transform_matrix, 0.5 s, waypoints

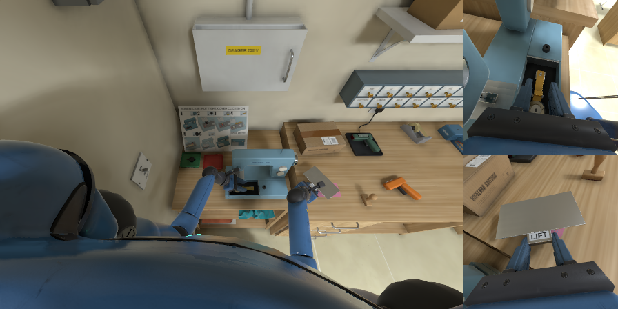R 506 -302 922, 56 -52 -65, -68 -73 0, 44. L 447 43 885, 19 -72 -67, -97 -26 0, 34. Base. Head 15 57. Camera 98 17 1744, 52 14 -84, 25 -97 0
right matrix: 0.472 -0.680 0.561 0.506 -0.440 -0.733 -0.518 -0.302 0.764 -0.002 -0.645 0.922; gripper: 0.044
left matrix: 0.176 -0.965 0.193 0.447 -0.648 -0.261 -0.716 0.043 0.741 0.001 -0.671 0.885; gripper: 0.034
base: 0.000 0.000 0.000
head: 0.256 1.002

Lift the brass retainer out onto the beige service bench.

right matrix: 0.470 -0.680 0.563 0.506 -0.439 -0.733 -0.519 -0.302 0.766 -0.002 -0.643 0.923; gripper: 0.034
left matrix: 0.176 -0.965 0.194 0.448 -0.648 -0.262 -0.715 0.044 0.741 0.000 -0.671 0.871; gripper: 0.000
head: 0.254 1.001
